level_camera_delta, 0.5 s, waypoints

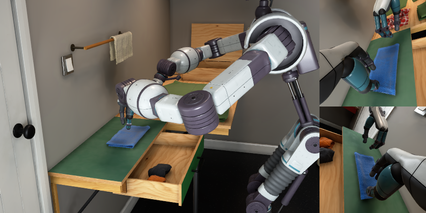R -65 590 1763, -11 99 -7, -74 -13 -66, 32, tips 21 32 153, 30 84 154, 6 84 155. L -166 590 1573, -6 99 13, 28 14 -95, 33, tips 21 -31 153, 30 -85 154, 6 -84 154. Base. Camera 1491, -1 31 95, 100 2 0

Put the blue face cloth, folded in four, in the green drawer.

R496500497502490496499t500499500i500501500m500501500 L488500507496510498499t500500500i500499500m500500500 B500500500
